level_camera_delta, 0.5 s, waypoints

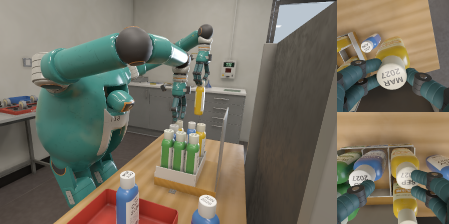R 49 205 771, 0 100 -1, 34 1 94, 46, tips 0 -32 145, 12 31 147, -12 31 146. L 171 66 966, 0 100 0, 66 0 75, 27, tips 0 23 145, 12 -22 146, -12 -21 146. Base. Camera 441, 1 23 97, 100 -5 0

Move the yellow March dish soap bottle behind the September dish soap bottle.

R507501519502501500501t500500500i500500500 L504513512499499500485t500485495i500513496m500511497 B500500500
